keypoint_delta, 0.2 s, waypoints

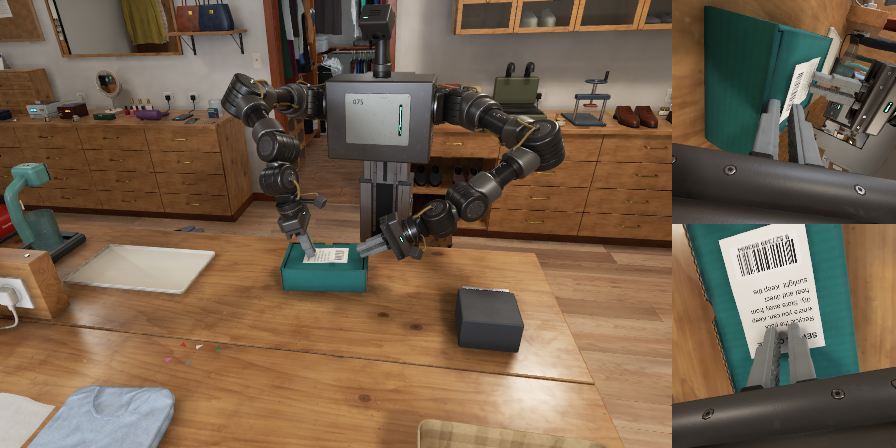R -86 557 926, 31 95 -3, -8 0 -100, 10. L 51 553 915, -89 44 7, -44 -90 4, 10. Base. Camera 638, -2 46 89, 100 3 0

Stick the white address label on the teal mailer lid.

R511503499500500505500501496 L497503498500504501507511501 B500500500
